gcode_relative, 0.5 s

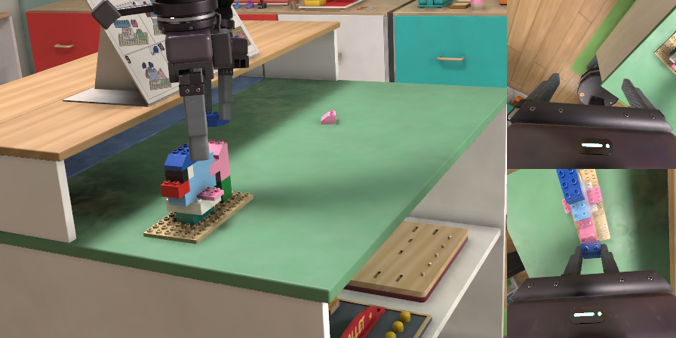R 581 -146 148, 1 27 -96, 89 -45 -12, 31. L 492 282 246, 0 0 -100, 26 -97 0, 110. Base. Camera 241 1167 519, 20 -92 -33, -98 -18 -8

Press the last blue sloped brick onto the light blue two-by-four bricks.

T1 G91 G1 X16.0 Y64.5 Z-11.2 A2.3 B-2.0 C10.1 S0.0
T2 G91 G1 X0.0 Y0.7 Z-0.2
